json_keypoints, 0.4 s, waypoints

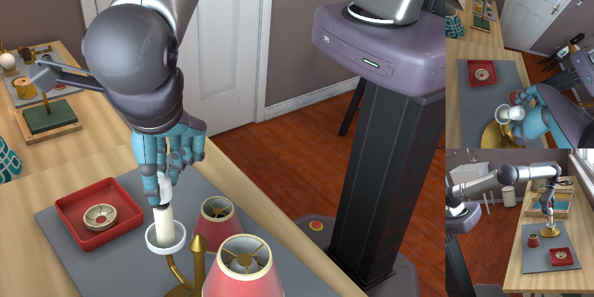R 589 156 226, 11 14 -98, -63 -76 -18, 38, tips 14 20 124, 24 73 125, 6 74 125, -10 40 66, -21 40 59. Base. Camera 732 566 608, -40 -69 -60, -87 50 0
{"arm": {"points": [575.2, 139.5, 343.9, 607.1, 177.8, 230.9, 570.6, 133.9, 220.7], "thumb": [14.5, 20.5, 124.2], "index": [23.9, 73.5, 124.8], "middle": [6.1, 73.5, 124.8], "ring": [-10.0, 40.0, 66.1], "little": [-21.4, 39.6, 59.0]}, "base": [0.0, 0.0, 0.000]}

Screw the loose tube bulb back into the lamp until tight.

{"arm": {"points": [594.1, 135.6, 344.1, 581.0, 183.7, 231.2, 595.8, 128.6, 220.9], "thumb": [14.6, 19.7, 124.3], "middle": [6.0, 74.1, 124.9], "ring": [-10.0, 40.0, 66.2], "little": [-21.4, 38.6, 60.0]}, "base": [-0.1, 0.0, 0.000]}
